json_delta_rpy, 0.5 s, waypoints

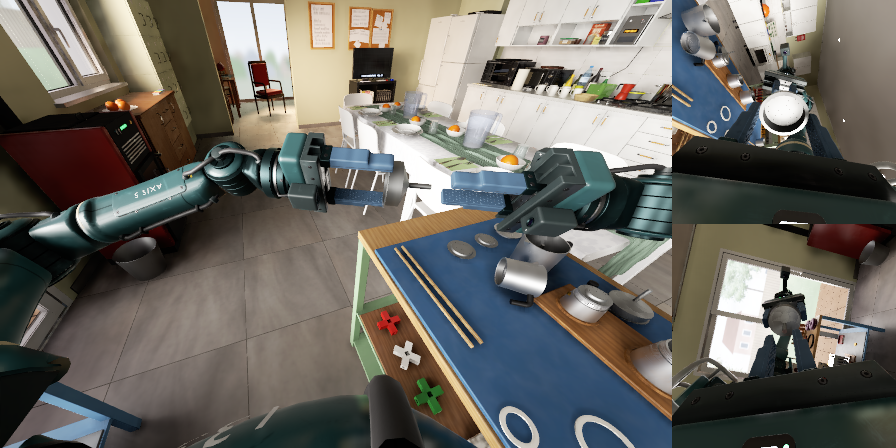R 385 -87 1171, -1 100 1, 43 1 -90, 25. L 386 8 1171, 1 -100 -1, -40 -1 92, 64. Base. Head 11 39. Camera 114 16 1313, 77 15 -62, 19 -98 0

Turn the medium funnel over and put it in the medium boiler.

{"right": {"position": {"x": -0.2, "y": 0.2, "z": 0.0}, "rotation": {"roll": 0.0, "pitch": 0.0, "yaw": 0.2}}, "left": {"position": {"x": -0.1, "y": 0.0, "z": 0.1}, "grip": 0.49}, "base": {"forward": 0.4, "left": 2.8, "turn_left": -2.0}}
